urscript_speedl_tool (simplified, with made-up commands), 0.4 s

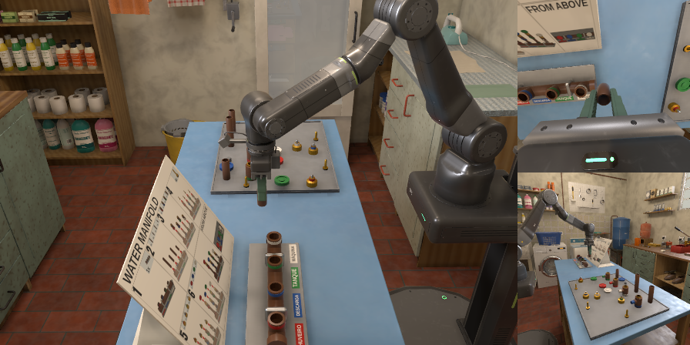R -8 637 943, 0 100 0, 2 0 100, 24. Base. Camera 791, -1 52 85, 100 3 0

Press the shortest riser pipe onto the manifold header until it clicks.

speedl(in_tool([-0.002, -0.149, 0.034, -0.01, 0.00, 0.00]), a=5)
rq_move(253)
set_base([0.000, 0.000, 0.000])
